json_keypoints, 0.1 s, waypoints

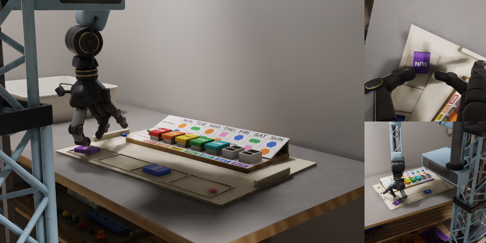R 432 269 840, 8 2 -100, 97 24 9, 41, tips 0 -33 159, 30 119 162, 0 31 160, -30 124 157. Camera -504 -773 1199, 77 60 -22, 61 -79 0
{"arm": {"points": [421.9, 266.6, 959.7, 402.7, 261.4, 837.5, 461.5, 276.2, 842.8], "thumb": [0.0, -33.2, 158.7], "index": [30.3, 118.6, 162.2], "middle": [0.0, 31.0, 159.9], "ring": [-30.3, 124.5, 157.1]}}

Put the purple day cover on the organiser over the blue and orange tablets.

{"arm": {"points": [414.1, 273.0, 955.7, 393.8, 268.7, 833.6, 453.7, 280.6, 838.5], "thumb": [0.0, -34.2, 159.1], "index": [30.3, 124.2, 156.7], "middle": [0.0, 31.3, 160.2], "ring": [-30.3, 124.4, 157.2]}}
